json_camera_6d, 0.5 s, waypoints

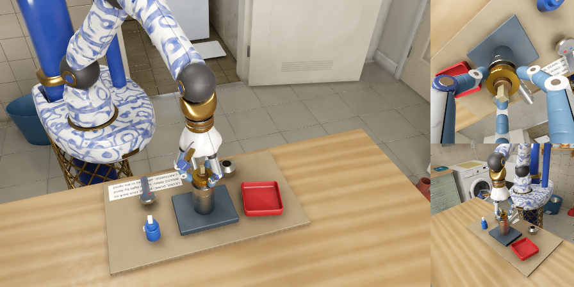R -29 72 868, 2 74 67, -64 -50 58, 45, tips 0 -30 148, 27 16 148, -26 15 148. Camera 781, -1 -75 -67
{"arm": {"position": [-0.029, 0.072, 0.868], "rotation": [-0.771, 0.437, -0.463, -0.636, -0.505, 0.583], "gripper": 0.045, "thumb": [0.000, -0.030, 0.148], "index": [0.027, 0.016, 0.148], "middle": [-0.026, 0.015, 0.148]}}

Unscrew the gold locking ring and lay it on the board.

{"arm": {"position": [-0.029, 0.072, 0.868], "rotation": [-0.350, 0.634, -0.690, -0.937, -0.223, 0.270], "gripper": 0.027, "thumb": [0.000, 0.000, 0.131], "index": [-0.011, -0.007, 0.121], "middle": [0.010, -0.005, 0.122]}}
